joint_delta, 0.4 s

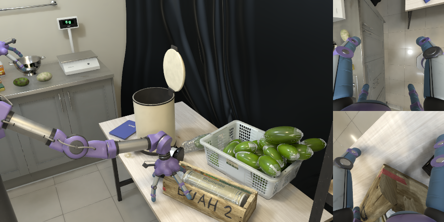R joints 38 34 37 45 -93 15, 598 -701 747, -1 -17 -99, 98 -22 3, 195, tips 0 -109 179, 146 0 158, 0 109 179, -148 -1 155. L joints 24 104 136 -118 106 -62, 431 401 1232, 37 13 -92, 31 -95 -2, 195, tips 0 110 179, 110 0 179, 0 -110 179, -110 0 179. Camera -307 -1477 1812, 67 58 -46, 64 -77 -4

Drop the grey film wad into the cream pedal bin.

R496501504508495496477t500515500i501500500m500487499r502501502 L500500500500499500500
